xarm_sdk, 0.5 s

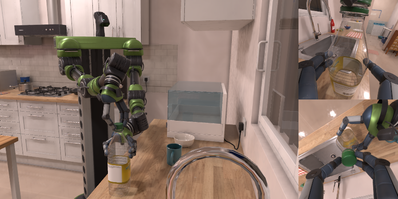R 844 -231 276, 22 10 -97, -40 92 1, 28, tips 0 -22 145, 12 24 147, -12 22 146. L 842 -230 162, 83 -50 -25, -51 -86 0, 73, tips 0 45 145, 12 -45 146, -12 -46 146. Camera 1657 -572 558, -84 49 -21, 51 86 0
right.set_servo_cartesian([844.1, -230.8, 275.6, 179.6, 13.8, -156.7])
right.set_gripper_position(190)
right.move_thumb(0.0, -22.5, 144.7)
right.move_index(11.5, 23.8, 146.5)
right.move_middle(-11.5, 21.9, 146.0)
left.set_servo_cartesian([842.3, -229.6, 162.2, 179.1, -75.3, -29.8])
left.set_gripper_position(494)
left.move_thumb(0.0, 45.0, 144.9)
left.move_index(11.5, -45.0, 146.4)
left.move_middle(-11.5, -45.6, 146.5)

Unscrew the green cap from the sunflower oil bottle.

right.set_servo_cartesian([845.4, -234.0, 276.8, 180.0, 14.2, -103.7])
right.set_gripper_position(184)
right.move_thumb(0.0, -23.5, 144.7)
right.move_index(11.5, 24.7, 146.5)
right.move_middle(-11.5, 22.9, 146.1)
left.set_servo_cartesian([842.0, -230.3, 162.0, 179.2, -75.3, -30.0])
left.set_gripper_position(395)
left.move_thumb(0.0, 16.3, 139.3)
left.move_index(11.5, -20.2, 143.5)
left.move_middle(-11.5, -20.6, 143.5)
